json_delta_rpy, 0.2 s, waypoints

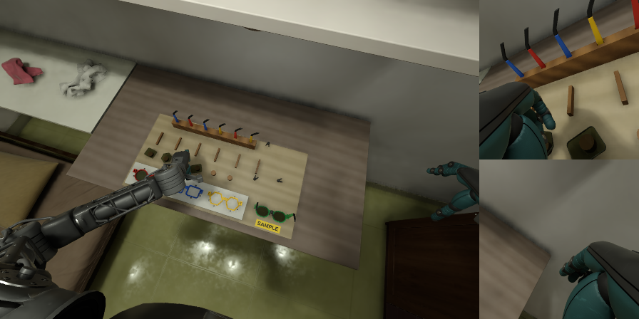R 449 -410 342, 0 0 -100, 100 0 0, 96, tips 15 -12 123, 21 106 124, 4 106 125, -13 107 122. L 403 289 54, 0 0 -100, -90 -43 0, 27, tips 16 -18 107, 16 -76 108, 6 -44 74, -10 -40 66. Base. Head 17 69. Camera 213 16 821, 35 11 -93, 30 -96 0

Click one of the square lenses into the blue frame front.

{"right": {"position": {"x": -0.2, "y": 0.8, "z": -0.7}, "rotation": {"roll": 0.1, "pitch": 0.0, "yaw": 0.0}, "thumb": {"thumb_x": -0.1, "thumb_y": 0.1, "thumb_z": 0.0}}, "left": {"position": {"x": 7.0, "y": -9.2, "z": -2.0}, "rotation": {"roll": 0.5, "pitch": 0.1, "yaw": 2.0}, "thumb": {"thumb_x": 0.1, "thumb_y": -0.2, "thumb_z": 0.0}, "index": {"index_x": 0.0, "index_y": 0.1, "index_z": 0.0}, "middle": {"middle_x": 0.0, "middle_y": 0.0, "middle_z": 0.1}, "ring": {"ring_x": 0.0, "ring_y": 0.0, "ring_z": 0.1}}, "base": {"forward": 0.0, "left": 0.1, "turn_left": 0.0}}
